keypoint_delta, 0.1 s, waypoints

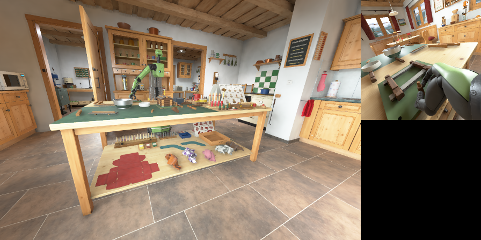R -671 204 1774, 59 67 -45, -60 -1 -80, 4, tips 17 33 106, 18 60 108, 6 44 66, -10 42 59. Base. Camera 988, 1 27 96, 100 -2 0

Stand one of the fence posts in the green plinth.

R501500500506500508492500489t499491501i499509500m500500504r500499503 B500500500
